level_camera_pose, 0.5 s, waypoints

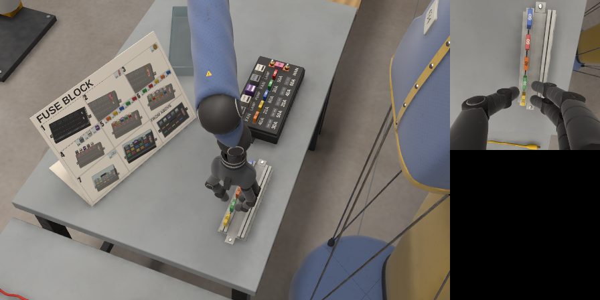R 21 1170 679, 0 100 0, 94 0 -35, 21, tips 0 -22 176, 15 21 178, -15 21 178. Base. Camera 1251, 0 81 58, 100 0 0
R505792420500600500594500465021t500500500i500500500m500500500 B500500500

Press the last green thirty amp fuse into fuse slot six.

R505797420500600500594500465021
